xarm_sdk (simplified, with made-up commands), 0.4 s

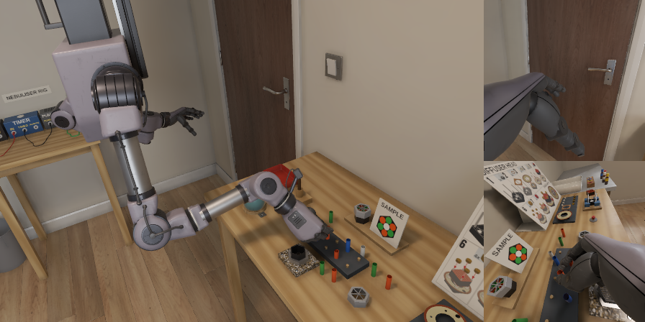R 492 -428 86, 67 21 -71, 7 -97 -22, 0, tips 15 36 124, 21 55 126, 5 44 65, -12 41 58, -27 39 54. L 288 328 159, 75 -15 -65, -48 -79 -38, 96, tips 15 12 123, 26 -105 124, 5 -106 125, -16 -106 122, -40 -102 103. Base. Camera 106 -1078 753, 22 84 -50, 95 -30 -10
right.set_servo_cartesian([491.8, -427.7, 86.2, -162.6, -41.6, -7.5])
right.set_gripper_position(0)
right.move_thumb(14.6, 36.4, 124.3)
right.move_index(21.1, 55.3, 125.9)
right.move_middle(5.0, 43.9, 65.5)
right.move_ring(-11.6, 41.1, 58.3)
right.move_little(-27.4, 38.7, 53.6)
left.set_servo_cartesian([287.7, 328.3, 159.3, -149.6, -41.3, -52.7])
left.set_gripper_position(850)
left.move_thumb(15.0, 12.0, 123.1)
left.move_index(25.9, -105.4, 124.4)
left.move_middle(5.0, -106.2, 125.3)
left.move_ring(-16.1, -106.4, 121.7)
left.move_little(-39.7, -102.0, 103.2)
base.move(0.0, 0.0, 0.0)

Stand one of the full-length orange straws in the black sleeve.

right.set_servo_cartesian([412.3, -460.9, 102.1, -162.3, -41.3, -17.0])
right.move_thumb(15.9, 43.0, 122.5)
right.move_index(20.3, 48.8, 123.7)
right.move_middle(5.0, 43.9, 65.4)
right.move_ring(-11.4, 41.2, 58.2)
right.move_little(-27.2, 38.8, 53.5)
left.set_servo_cartesian([287.6, 328.3, 159.3, -149.6, -41.3, -52.7])
base.move(0.1, -0.1, 0.0)
